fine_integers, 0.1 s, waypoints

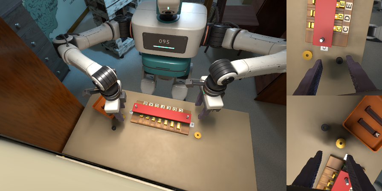R 466 -133 106, 0 0 -100, -97 -26 0, 54. L 377 211 105, 1 0 -100, -97 -26 -1, 54. Base. Camera 704 79 715, -49 -19 -85, -25 97 -7
46640,-13279,10636,-24878,19160,83,5443,37715,21077,10543,-24926,19076,-138,5444,0,0,0

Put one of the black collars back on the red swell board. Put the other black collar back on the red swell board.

49766,-16083,8006,-26405,17064,17,5443,36300,22985,7437,-26338,17065,-33,5444,51,-9,-5
